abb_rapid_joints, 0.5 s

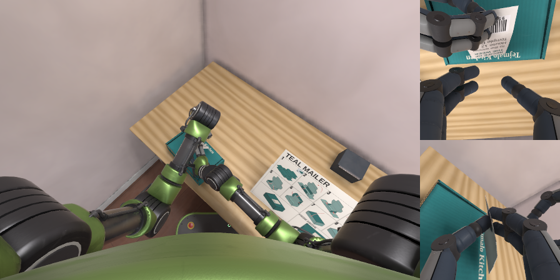R joints -44 -16 101 11 -40 35, 449 82 954, 89 38 -24, 40 -44 80, 0, tips 0 -5 144, 12 6 147, -12 7 146. L joints -30 6 103 -31 -87 -122, 500 33 989, 0 -8 -100, 86 51 -4, 29, tips 0 24 145, 12 -22 146, -12 -23 147. Torso joints 762. Base. Head 0 64. Camera 94 0 1747, 44 0 -90, 0 -100 0
T_ROB_R: MoveAbsJ [-43.7,-15.9,100.5,10.7,-39.8,34.7], vmax, fine, tool0;
T_ROB_R: g_MoveTo 0.0;
T_ROB_R: Set_thumb [0.0,-5.3,144.3];
T_ROB_R: Set_index [11.5,6.2,146.6];
T_ROB_R: Set_middle [-11.5,7.2,145.7];
T_ROB_L: MoveAbsJ [-30.1,6.3,103.2,-30.8,-86.7,-122.1], vmax, fine, tool0;
T_ROB_L: g_MoveTo 29.3;
T_ROB_L: Set_thumb [0.0,23.7,145.3];
T_ROB_L: Set_index [11.5,-22.4,146.4];
T_ROB_L: Set_middle [-11.5,-22.9,146.6];
Set_torso [762.5];
Set_base [0.0,0.0,0.0];
Set_head [-0.1,64.0];

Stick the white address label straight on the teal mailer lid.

T_ROB_R: MoveAbsJ [-45.6,-14.8,90.8,14.1,-24.8,34.1], vmax, fine, tool0;
T_ROB_R: Set_thumb [0.0,4.3,140.2];
T_ROB_R: Set_index [11.5,-8.6,138.7];
T_ROB_R: Set_middle [-11.5,-6.7,138.7];
T_ROB_L: MoveAbsJ [-30.0,5.4,101.4,-30.9,-84.4,-120.8], vmax, fine, tool0;
T_ROB_L: g_MoveTo 29.8;
T_ROB_L: Set_thumb [0.0,24.2,145.2];
T_ROB_L: Set_index [11.5,-22.7,146.5];
T_ROB_L: Set_middle [-11.5,-23.1,146.9];
Set_base [0.0,0.3,0.0];
